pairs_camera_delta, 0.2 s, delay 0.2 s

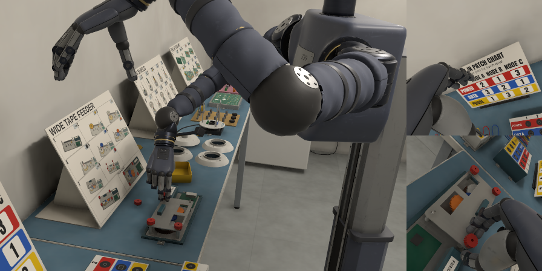R -111 170 1387, -7 93 35, -4 35 -93, 25, tips 15 26 124, 24 67 126, 6 67 126, -10 41 65, -22 40 57. L -182 -108 815, -7 93 35, 99 3 12, 96, tips 15 12 123, 21 -106 124, 4 -106 125, -13 -107 122, -28 -104 102. Base. Camera 699, 7 -93 -35

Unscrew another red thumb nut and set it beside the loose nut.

R: position x=+2 y=+1 z=-2 rotation rx=-2.9 ry=+33.7 rz=+12.6 grip=+1 thumb thumb_x=+0 thumb_y=+0 thumb_z=+0 index index_x=+0 index_y=+0 index_z=+0 middle middle_x=+0 middle_y=-1 middle_z=+0 ring ring_x=+0 ring_y=-1 ring_z=+1 little little_x=+0 little_y=+0 little_z=+1 | L: position x=+0 y=+0 z=+0 rotation rx=+0.0 ry=-0.1 rz=+0.1
